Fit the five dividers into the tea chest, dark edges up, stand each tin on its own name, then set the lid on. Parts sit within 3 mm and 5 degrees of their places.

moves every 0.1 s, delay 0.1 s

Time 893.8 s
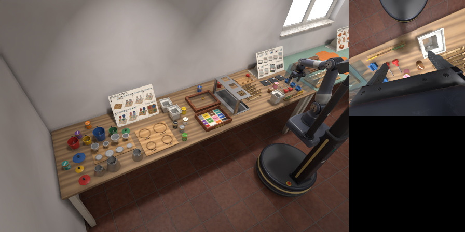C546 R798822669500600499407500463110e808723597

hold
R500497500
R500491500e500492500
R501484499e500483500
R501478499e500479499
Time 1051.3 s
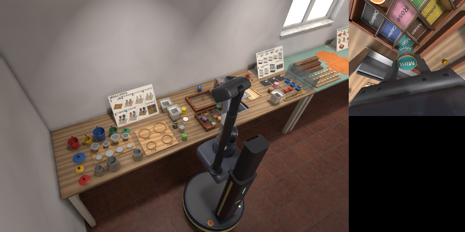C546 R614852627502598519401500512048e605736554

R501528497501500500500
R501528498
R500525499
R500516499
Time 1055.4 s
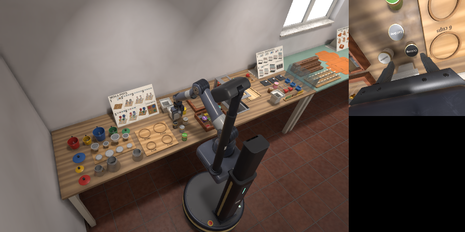C546 R510854576500600500411500455072e547732533

R495517496
R500510499500499500500
R501504500
hold
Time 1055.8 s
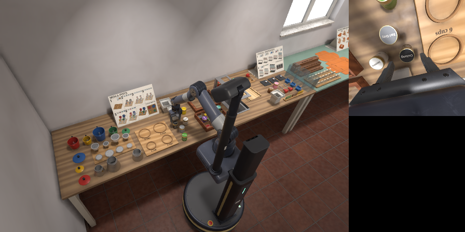C546 R509859575501600500411500454072e545736535

hold
R501500500
R501507500
R501514501
R501520500
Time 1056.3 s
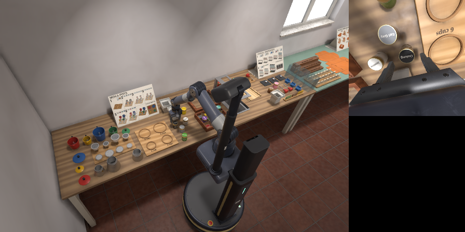C546 R508862576500600500411500454072e544738536

R501522500
R501518500
R501511500
R501504500
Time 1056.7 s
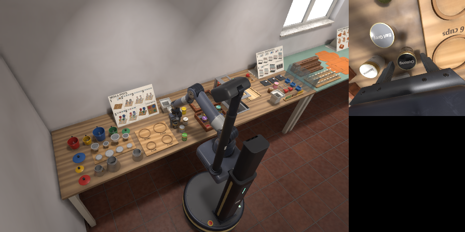C546 R508870576501600499411500454072e542743538

R501501499
hold
hold
R501499499500500501460
R501499500500500501460
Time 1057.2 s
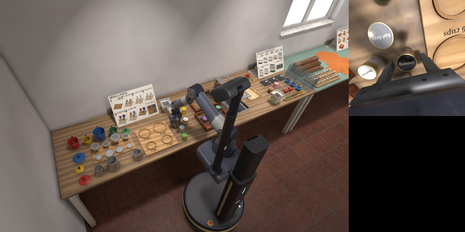C546 R508871576500600500411500454072e542744538

R501499500500500500460
R501499499500500500460
R501499499500500500460
R501499500500500500490
